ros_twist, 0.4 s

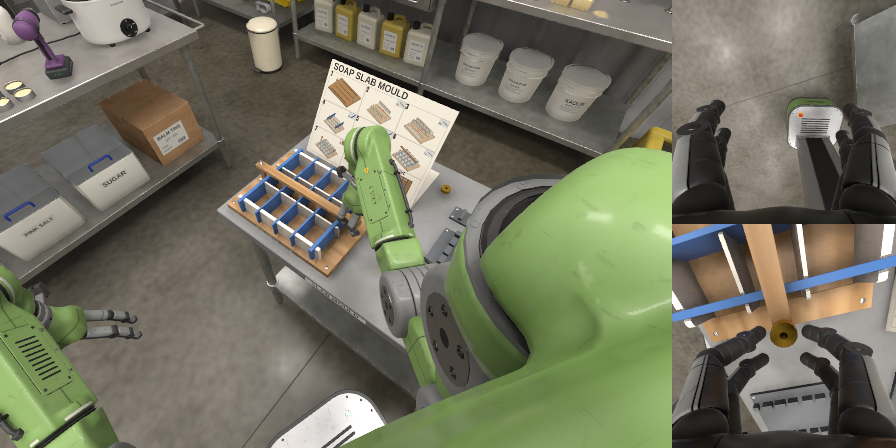R 458 -353 91, 0 0 -100, 13 -99 0, 39, tips 18 -27 147, 18 28 147, -18 27 147, -18 -27 147. L 477 268 128, 0 0 -100, 0 -100 0, 126, tips 18 74 147, 18 -74 147, -18 -74 147, -18 74 147. Base. Head -33 55. Camera 93 -40 769, 48 -31 -82, -55 -84 0

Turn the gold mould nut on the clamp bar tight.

right_twist: {linear: {x: -0.001, y: 0.003, z: 0.001}, angular: {x: 0.00, y: 0.00, z: -0.14}}
right_gripper: {position: 0.026}
right_thumb: {thumb_x: 0.000, thumb_y: 0.021, thumb_z: 0.000}
right_index: {index_x: 0.000, index_y: -0.016, index_z: 0.000}
right_middle: {middle_x: 0.000, middle_y: -0.017, middle_z: 0.000}
right_ring: {ring_x: 0.000, ring_y: 0.018, ring_z: 0.000}
left_twist: {linear: {x: 0.000, y: 0.000, z: 0.000}, angular: {x: 0.00, y: 0.00, z: 0.00}}
left_gripper: {position: 0.126}
left_thumb: {thumb_x: 0.000, thumb_y: 0.000, thumb_z: 0.000}
left_index: {index_x: 0.000, index_y: 0.000, index_z: 0.000}
left_middle: {middle_x: 0.000, middle_y: 0.000, middle_z: 0.000}
left_ring: {ring_x: 0.000, ring_y: 0.000, ring_z: 0.000}
cmd_vel: {linear: {x: 0.000, y: 0.000}, angular: {z: 0.000}}
head: {pan: 0.00, tilt: 0.00}
